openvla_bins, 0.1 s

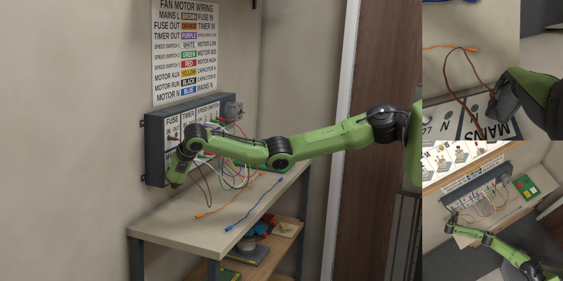R -130 110 1486, -38 8 92, -20 97 -16, 6, tips 18 32 106, 18 62 107, 7 44 68, -10 42 60. Base. Camera 647, 2 -97 -25

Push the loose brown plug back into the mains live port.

129 129 128 128 128 127 7 128 131 129 128 126 129 128 128 129 128 128 129 128 128 128
